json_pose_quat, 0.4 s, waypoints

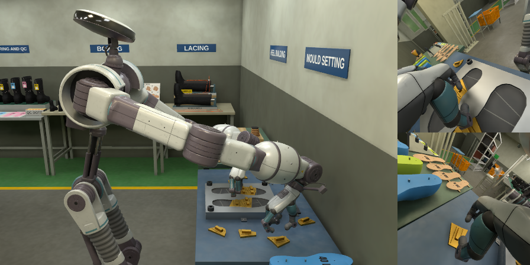R 718 -312 865, -1 0 -100, -95 -31 1, 26, tips 24 26 134, 25 90 135, 9 54 93. L 588 -19 874, 0 -1 -100, 34 94 -1, 26, tips 24 -26 133, 25 -90 135, 9 -54 92. Base. Camera 439 -1426 1547, -2 97 -26, 100 1 -1
{"right": {"position": [0.718, -0.312, 0.865], "rotation": [0.003, 0.811, -0.585, -0.002], "gripper": 0.026, "thumb": [0.024, 0.026, 0.134], "index": [0.025, 0.090, 0.135], "middle": [0.009, 0.054, 0.093]}, "left": {"position": [0.588, -0.019, 0.874], "rotation": [0.003, 0.174, 0.985, -0.003], "gripper": 0.026, "thumb": [0.024, -0.026, 0.133], "index": [0.025, -0.090, 0.135], "middle": [0.009, -0.054, 0.092]}, "base": [0.000, 0.000, 0.000]}

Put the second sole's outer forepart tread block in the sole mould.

{"left": {"position": [0.593, 0.095, 0.873], "rotation": [-0.001, 0.471, 0.882, 0.001]}}
